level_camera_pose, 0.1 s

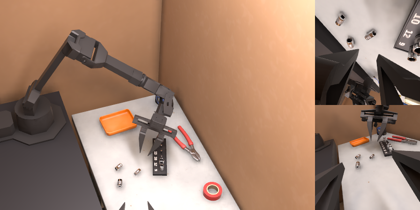R -18 1299 883, -2 10 99, 100 -7 3, 66. L 5 1340 1130, -33 74 -58, 94 25 -22, 26. Camera 2215, 2 70 71, 100 -3 0
R496825471498510599600493503066 L501835532467574442594525478026

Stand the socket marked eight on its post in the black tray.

L500837531461574446588513455026
